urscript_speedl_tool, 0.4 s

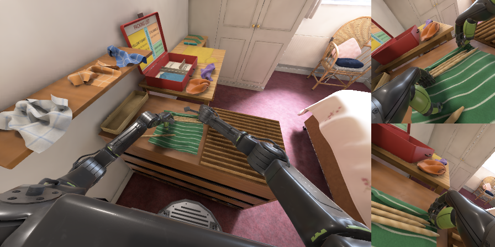R 91 592 559, -13 95 27, 30 -22 93, 0, tips 15 45 122, 22 56 125, 4 54 124, -13 52 122, -28 53 110. L -95 606 493, 19 98 7, -22 11 -97, 51, tips 15 -12 124, 21 -78 126, 4 -78 126, -12 -80 121, -28 -81 109. Base. Head 12 50. Camera 1314, 0 77 64, 100 0 0

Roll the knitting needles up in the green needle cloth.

speedl(in_tool([0.000, 0.000, 0.000, 0.00, 0.00, 0.00]), a=5) # right
rq_move(255) # right
set_thumb([0.000, 0.000, 0.000]) # right
set_index([0.000, 0.000, 0.000]) # right
set_middle([0.000, 0.000, 0.000]) # right
set_ring([0.000, 0.000, 0.000]) # right
set_little([0.000, 0.000, 0.000]) # right
speedl(in_tool([0.000, 0.000, 0.000, 0.00, 0.00, 0.00]), a=5) # left
rq_move(126) # left
set_thumb([0.002, -0.013, 0.001]) # left
set_index([0.000, 0.003, 0.000]) # left
set_middle([0.000, 0.003, 0.000]) # left
set_ring([0.000, 0.006, 0.000]) # left
set_little([0.000, 0.000, 0.000]) # left
set_base([0.000, 0.000, 0.000])
set_head([0.00, 0.00])
